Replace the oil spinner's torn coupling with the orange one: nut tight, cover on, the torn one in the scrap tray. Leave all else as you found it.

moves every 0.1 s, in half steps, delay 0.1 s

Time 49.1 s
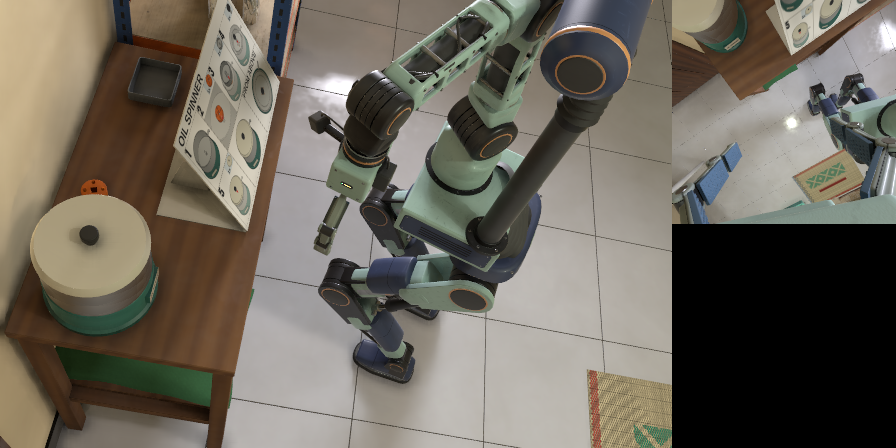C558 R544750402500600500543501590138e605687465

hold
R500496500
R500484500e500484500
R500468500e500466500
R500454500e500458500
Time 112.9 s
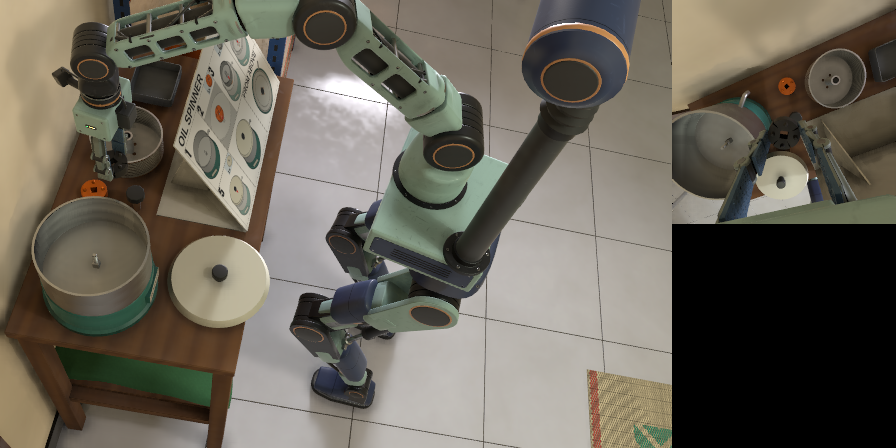C558 R444790448500600499530501595050e527691453

R514516608502544499500
R514522606500542500500
R512524607500542500500
R512526607502542499500
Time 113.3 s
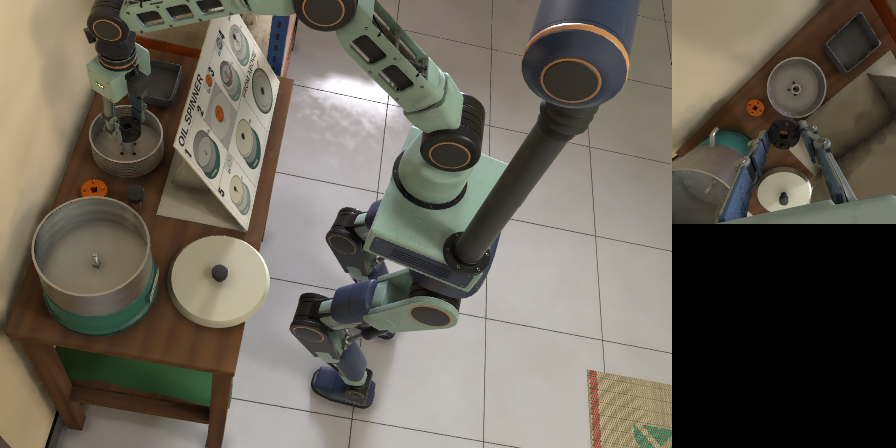C558 R448794472500600500560500580050e528691462

R511528605503542501500
R510530603503542501500
R510532603500540500500
R510536601500538500500
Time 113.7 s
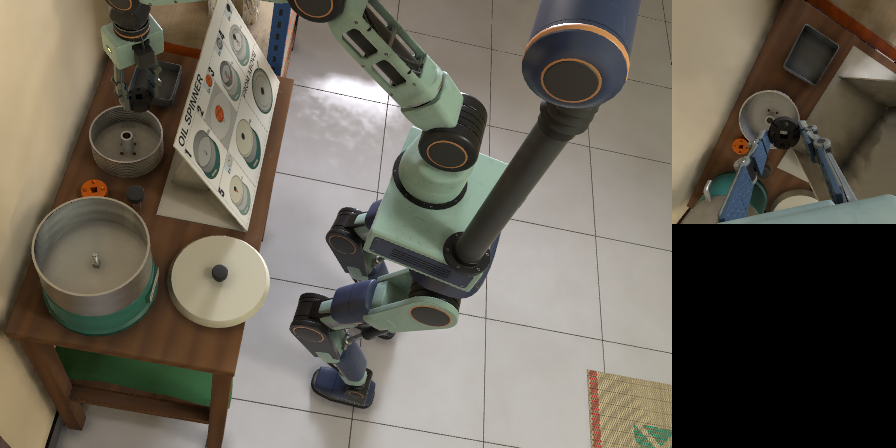C558 R450800495500600500582500557050e527695470

R510540601501538502500
R507546600503536501500
R506550596503534501500
R503554584501530502500
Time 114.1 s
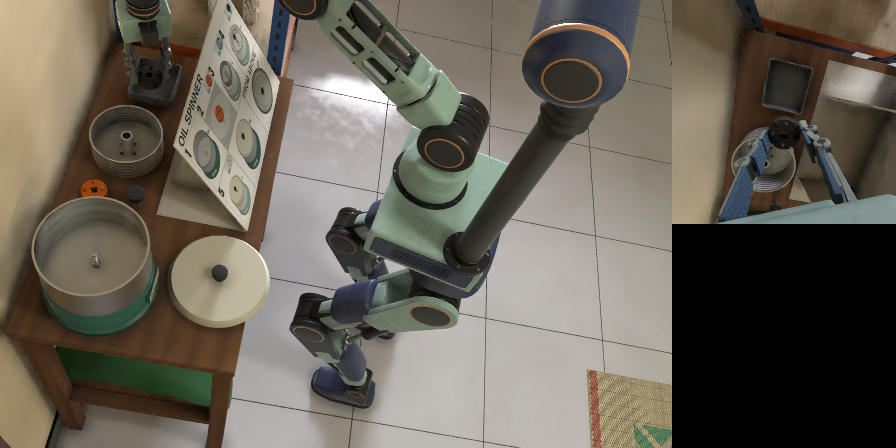C558 R451810517500600500595500531050e523704480

R503554571501526502500
R500548547503518501500
R500538523503510501500
R499520509
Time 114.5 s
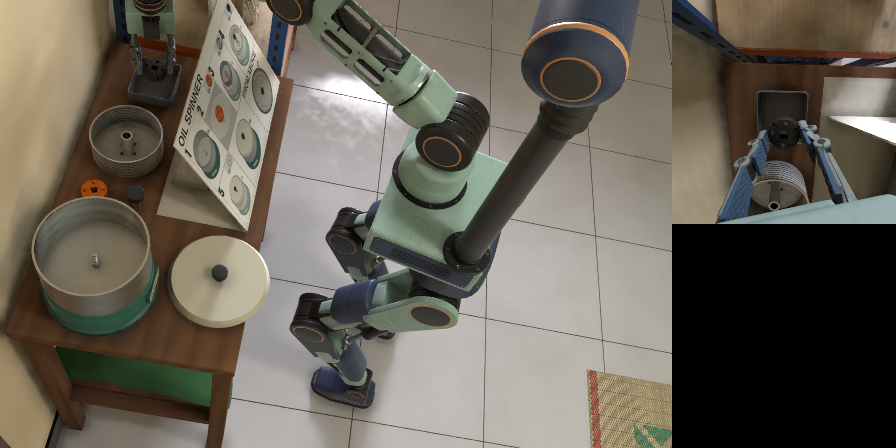C558 R452821531500600500599500515050e521716488

hold
R500498500500500500500
hold
R500504500
R497524503
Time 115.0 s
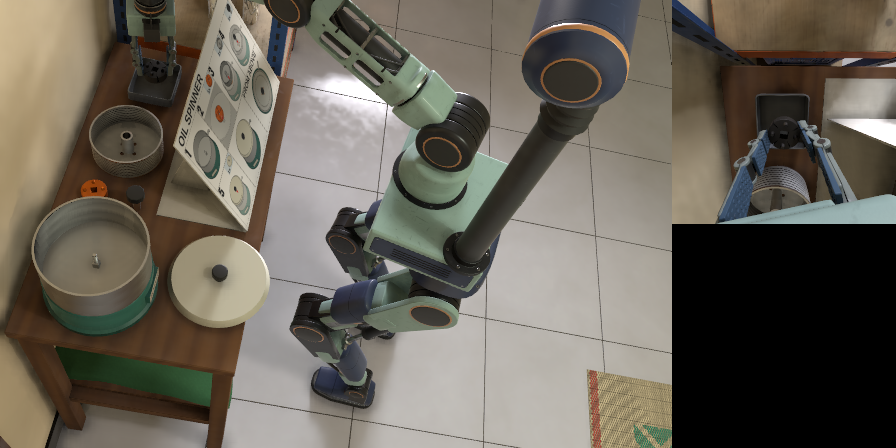C558 R452822532500600501599500514050e520718489

R494546507
R497552503
R498544501
R500532500
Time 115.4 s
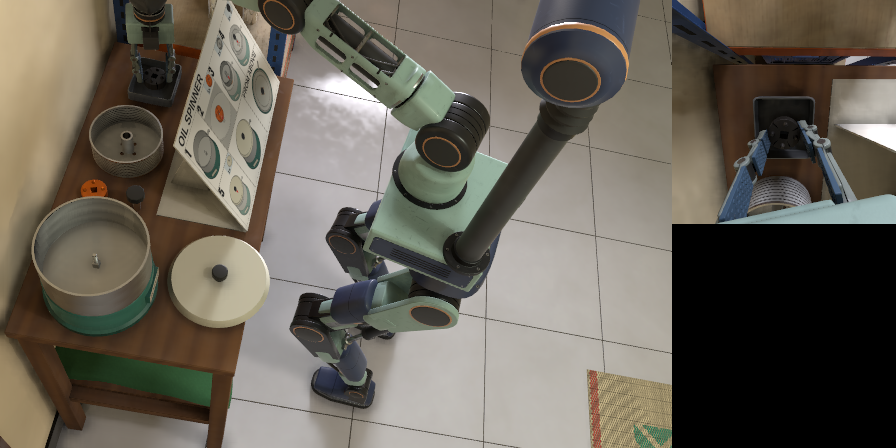C558 R451831533500600500599500514050e518724490

R500522500
R500514500
R500514500499500498500
hold
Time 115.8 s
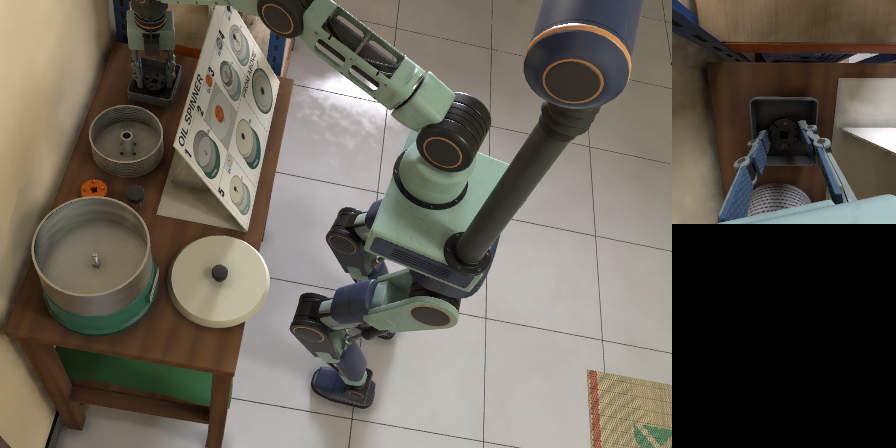C558 R451834533500600500599500514050e518726491

hold
R498502501
hold
R500502500500500500500
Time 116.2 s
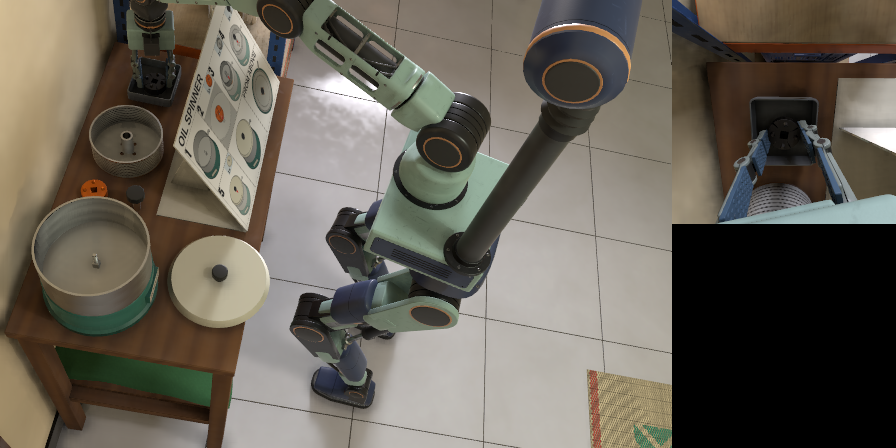C558 R451834533500600500599500514050e518726491

hold
R500500500
hold
hold
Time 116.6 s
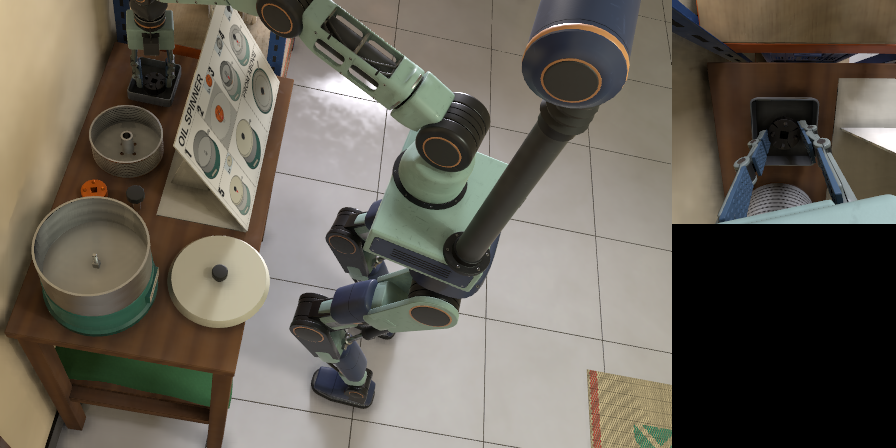C558 R451834533500600500599500514050e518726491

hold
R500500500500500500511
hold
hold
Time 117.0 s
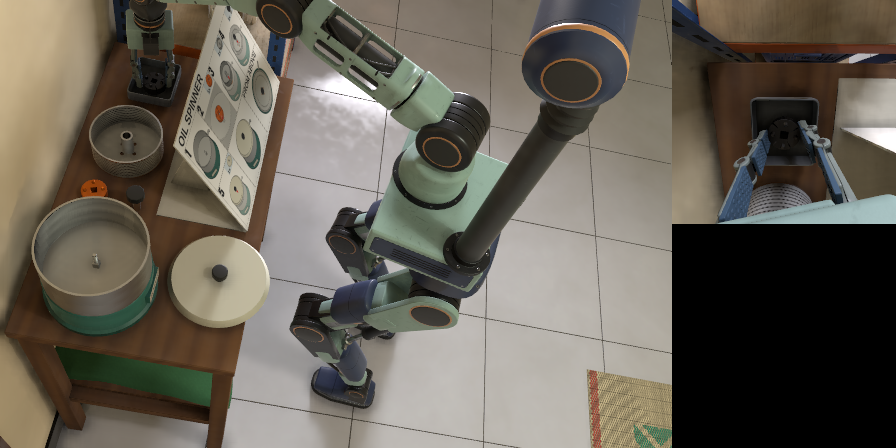C558 R451834533500600500599500514053e518726491

hold
hold
R500496500
R502490499
R502470493
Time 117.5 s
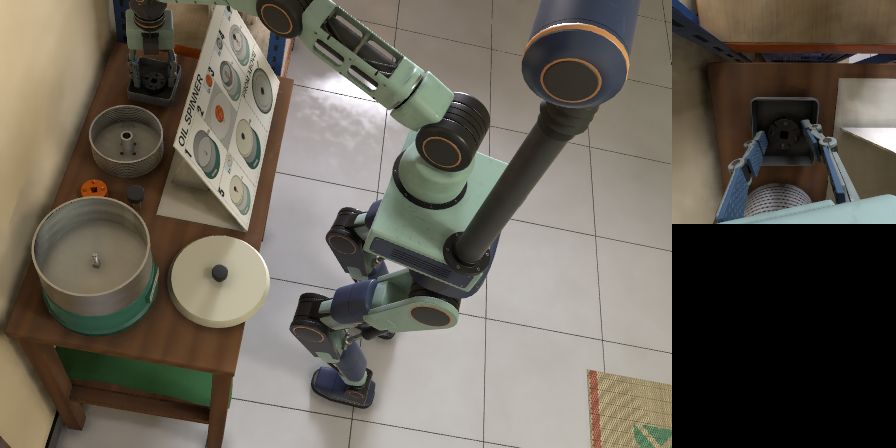C558 R451834533500600500599500514062e518726491

R497444486
R491436463
R483446432
R476462411
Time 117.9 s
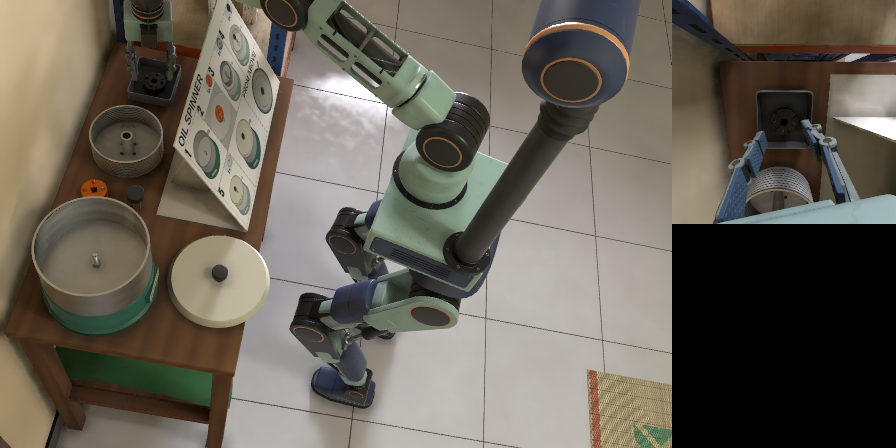C558 R450823529499600500599500514062e519718488

R472474402
R474482401
R474488401499500498503
R473490399
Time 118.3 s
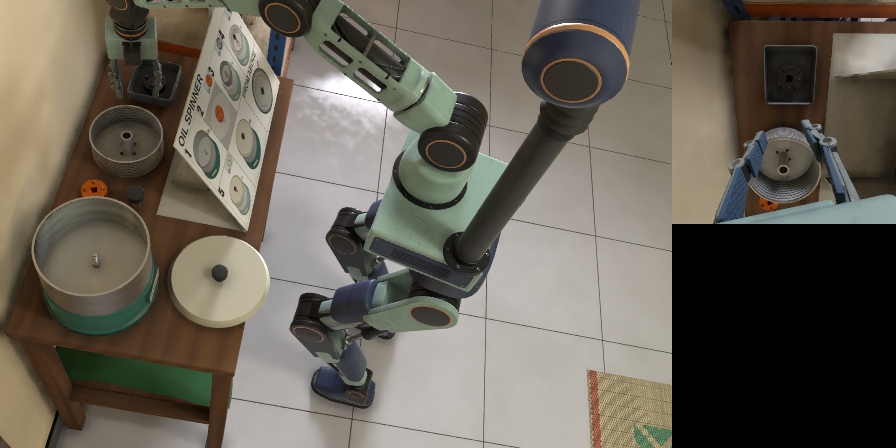C558 R444817508500600500599500514062e518711476

R471494400
R471496400
R471500400
R470504400
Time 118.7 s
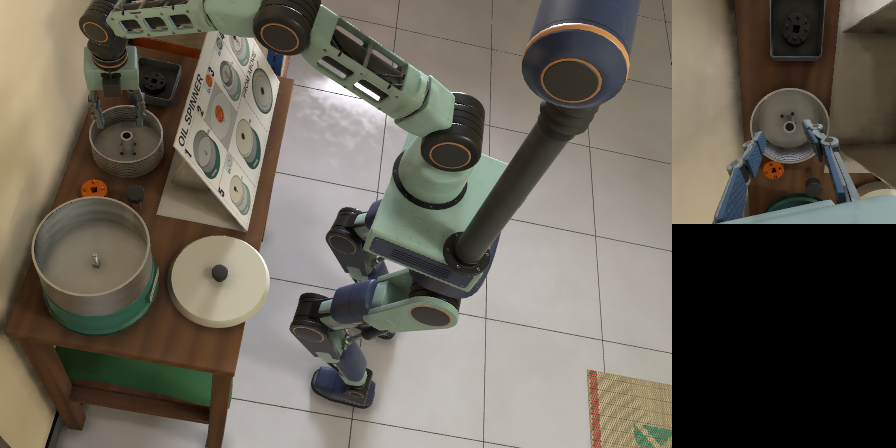C558 R439815485501600500599499514065e515710464

R468508401
R471520410
R473530422
R482538445
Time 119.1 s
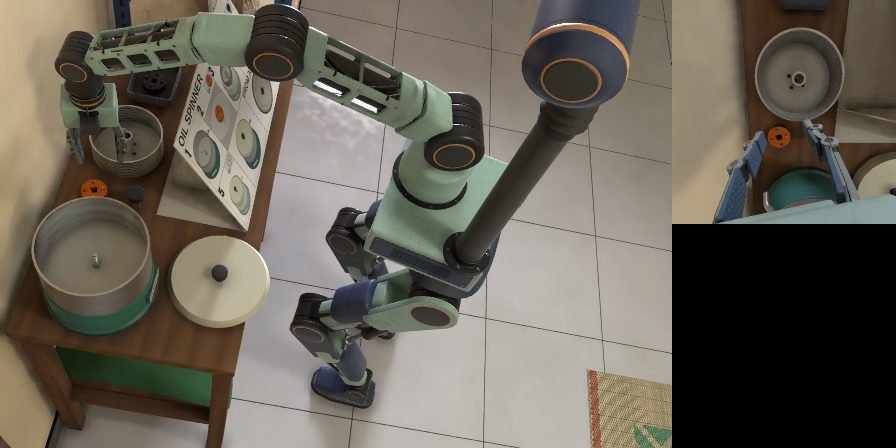C558 R432817464501600500599499514065e512714454

R489538470
R496526489
R499512498
hold
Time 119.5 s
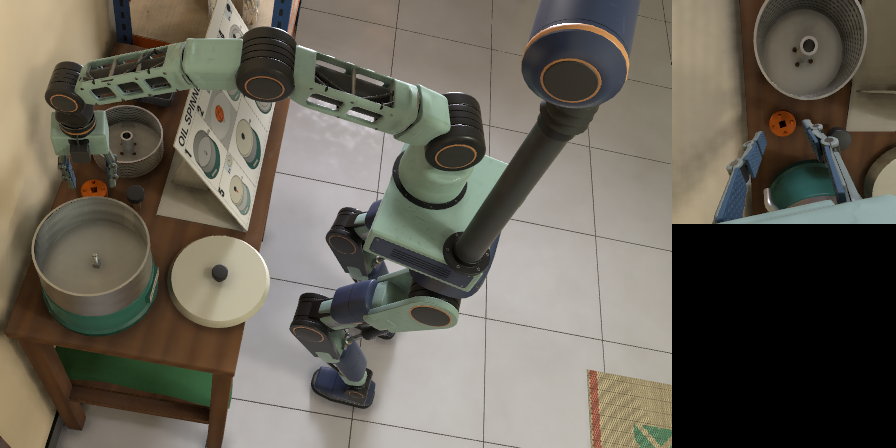C558 R429825456501600500599499514065e509721450

hold
R501502502
R499514503
R500528504501500502497
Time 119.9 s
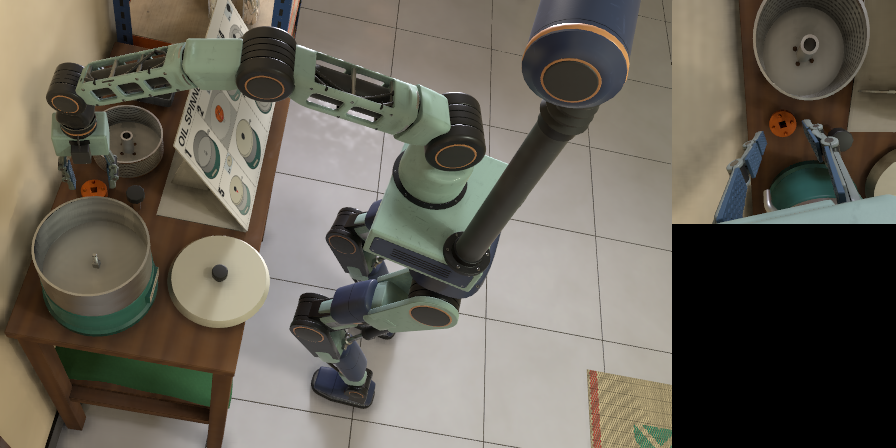C558 R429826456500600500599500514065e509721450

R500536504
R497534503
R496530501
R500526500
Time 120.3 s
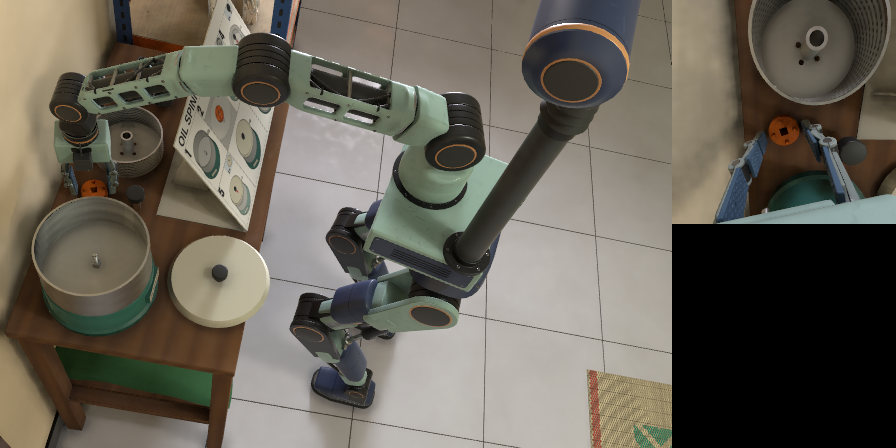C558 R429833456500600500599500514062e508725450

R500512500
hold
R500500500
R500500500500500500485
hold
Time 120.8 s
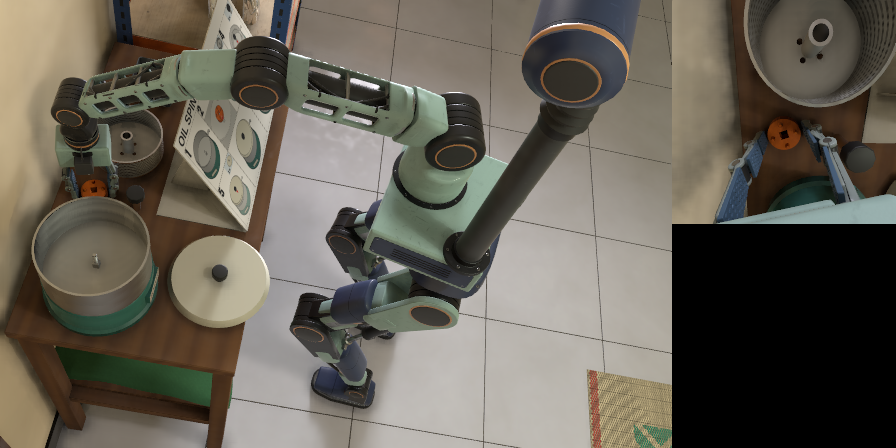C558 R429836456500600500599500514062e507727450

hold
hold
R500500500500500500493
hold
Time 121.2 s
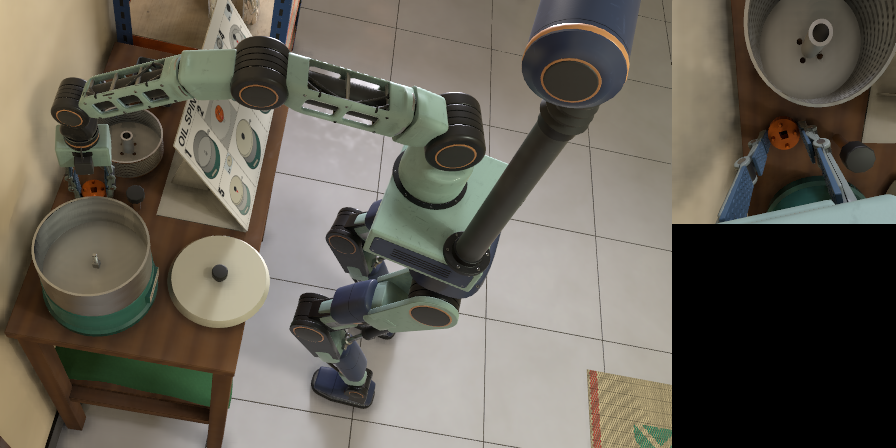C558 R429836457500600500599500514049e507727450

hold
hold
R500486500500498500500
R500468500500494500508
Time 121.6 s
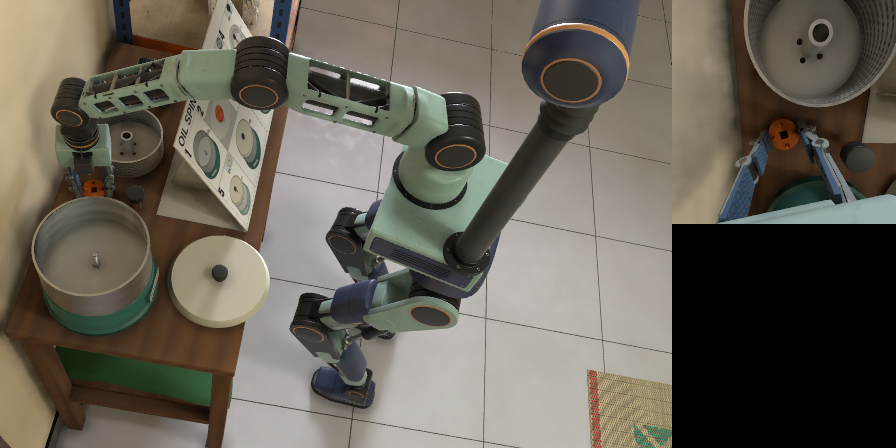C558 R429836457500600500599500514047e507727450

R500440500500486500500
R500416500499476498500
R504400494499468498500
R508398486499462498500
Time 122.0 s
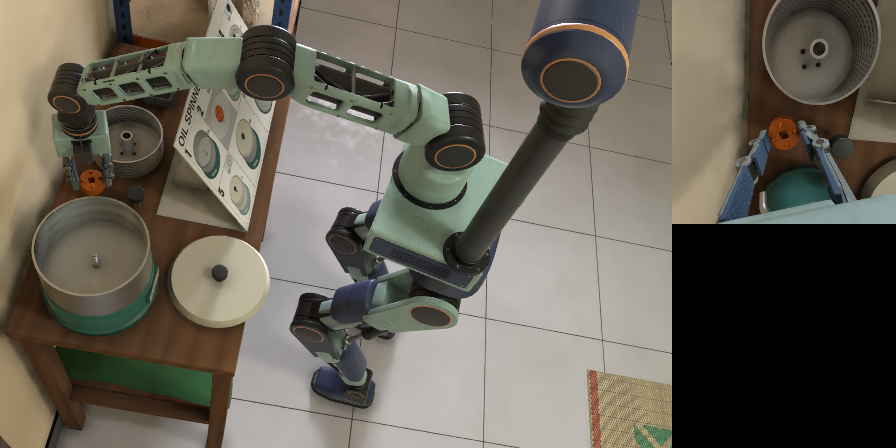C558 R429823456500600500597500524048e510719451

R516402473500458500500
R522408462499458498500
R526414448499456498500
R528424436499456498500
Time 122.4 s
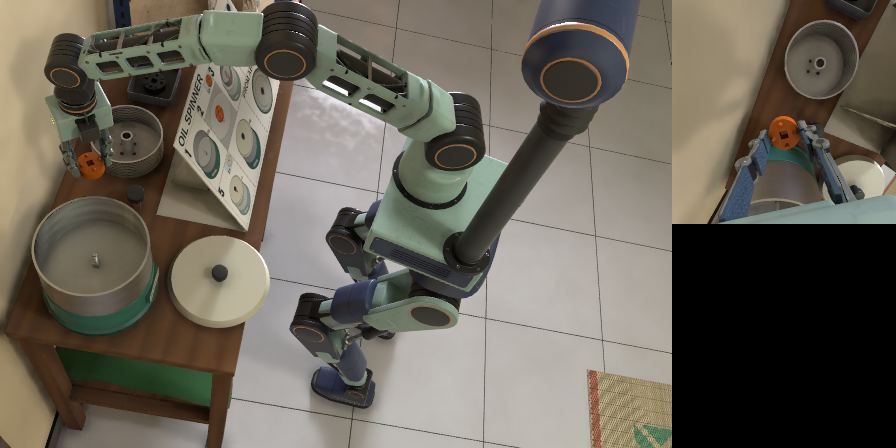C558 R432802451499600500585501553048e516705450

R527436424499454498500
R525448412499454498500
R520470405500454500500
R518492399500456500500
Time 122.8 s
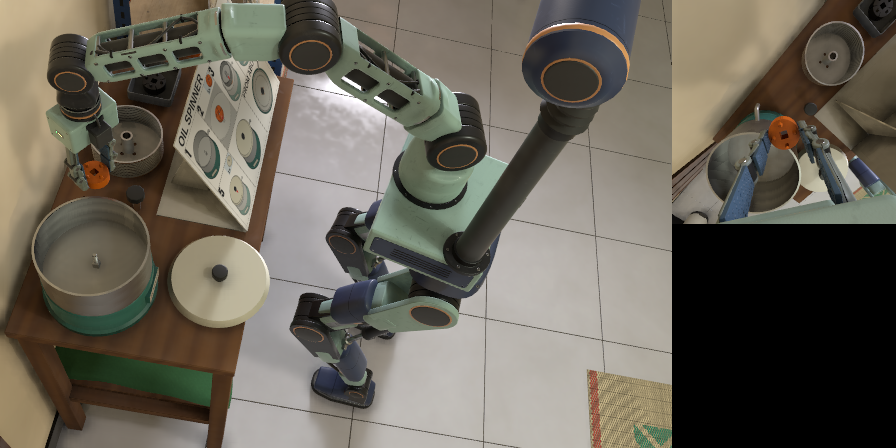C558 R438787435500600500561501579048e523696444

R510516400500458500500
R502536408499462498500
R498554426499466498500
R497564446498472501500
